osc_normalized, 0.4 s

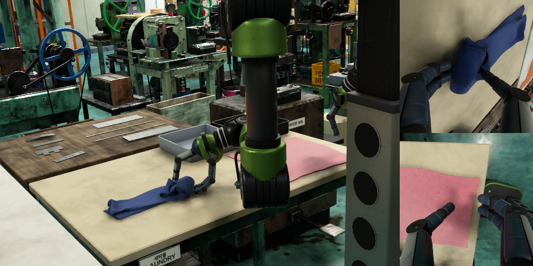R 412 -264 90, 4 2 -100, -95 -32 -5, 41, tips 0 -30 145, 12 28 146, -12 28 147. L 449 254 34, 21 53 -82, 30 76 57, 52, tips 0 35 145, 12 -34 146, -12 -34 146. Base. Camera -782 717 581, 88 -37 -29, -40 -91 -7

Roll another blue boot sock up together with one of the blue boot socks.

[0.000, 0.000, 0.000, 0.000, 0.000, 0.000, 0.36, 0.000, 0.000, 0.000, 0.000, 0.000, 0.000, 0.000, 0.000, 0.000, -0.001, -0.002, -0.019, 0.000, 0.000, 0.000, 0.38, 0.000, -0.037, 0.000, 0.000, 0.042, 0.001, 0.000, 0.043, 0.003, 0.000, 0.000, 0.000]
